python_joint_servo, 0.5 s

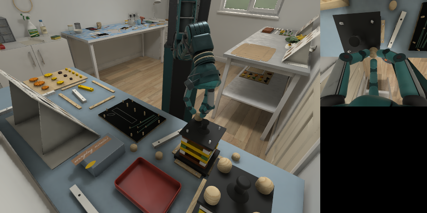R joints -14 1 123 13 -79 163, 432 114 168, 10 4 -99, -83 -54 -11, 18, tips 0 -19 153, 15 9 153, -14 8 152. Torso joints 798. Base. Camera 900 75 501, -80 -17 -58, -23 97 3
arm.servo_j([-0.242, 0.015, 2.148, 0.226, -1.383, 2.850])
arm.gripper.move(0.018)
arm.move_thumb(0.000, -0.019, 0.153)
arm.move_index(0.015, 0.009, 0.153)
arm.move_middle(-0.014, 0.008, 0.152)
torso.move(0.798)
base.move(0.000, 0.000, 0.000)

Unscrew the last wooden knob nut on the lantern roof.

arm.servo_j([-0.148, 0.062, 2.054, 0.563, -1.537, 2.330])
arm.gripper.move(0.003)
arm.move_thumb(0.000, -0.014, 0.152)
arm.move_index(0.014, 0.008, 0.152)
